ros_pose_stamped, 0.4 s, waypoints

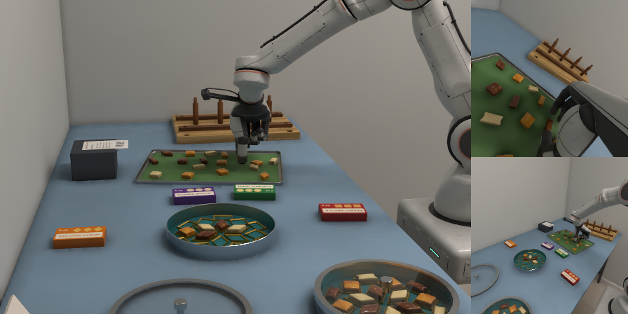R 519 -384 12, 0 1 -100, -12 -99 -1, 24, tips 24 35 155, 24 98 157, 9 62 105, -14 57 94, -30 55 85. Base. Camera 777 1225 526, -14 -94 -30, -99 15 0
pose: {position: {x: 0.5190, y: -0.3841, z: 0.0124}, orientation: {x: -0.998, y: 0.061, z: -0.002, w: 0.005}}
gripper: {position: 0.0238}
thumb: {thumb_x: 0.0236, thumb_y: 0.0348, thumb_z: 0.1548}
index: {index_x: 0.0235, index_y: 0.0982, index_z: 0.1567}
middle: {middle_x: 0.0089, middle_y: 0.0616, middle_z: 0.1051}
ring: {ring_x: -0.0138, ring_y: 0.0572, ring_z: 0.0935}
little: {little_x: -0.0301, little_y: 0.0554, little_z: 0.0847}
base: {forward: 0.0000, left: 0.0000, turn_left: 0.000}

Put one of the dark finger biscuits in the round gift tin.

pose: {position: {x: 0.5190, y: -0.3842, z: 0.0058}, orientation: {x: -0.998, y: 0.056, z: -0.006, w: 0.004}}
gripper: {position: 0.0140}
thumb: {thumb_x: 0.0242, thumb_y: 0.0411, thumb_z: 0.1548}
index: {index_x: 0.0243, index_y: 0.0895, index_z: 0.1567}
middle: {middle_x: 0.0089, middle_y: 0.0616, middle_z: 0.1052}
ring: {ring_x: -0.0139, ring_y: 0.0574, ring_z: 0.0934}
little: {little_x: -0.0297, little_y: 0.0554, little_z: 0.0844}
base: {forward: -0.0001, left: 0.0002, turn_left: 0.000}
